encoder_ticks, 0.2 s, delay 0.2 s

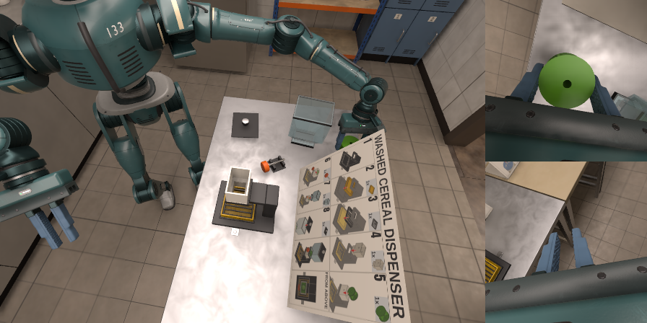R joints 114 44 -109 120 -124 67 -98, 530 -138 258, 74 7 -67, 9 -100 0, 20. L joints 70 71 -82 42 106 -70 -57, 460 654 53, 23 -11 -97, -42 -91 0, 65. Torso joints 378. Base. Camera 746 146 708, -48 19 -86, 36 93 0
3346,2545,811,3418,634,2807,935,20,2847,2853,1117,2531,3255,1253,1395,65,378,0,0,2048

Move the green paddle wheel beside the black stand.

3346,2545,811,3418,635,2807,935,20,2984,2925,1151,2738,3110,1124,1727,55,378,0,0,2048
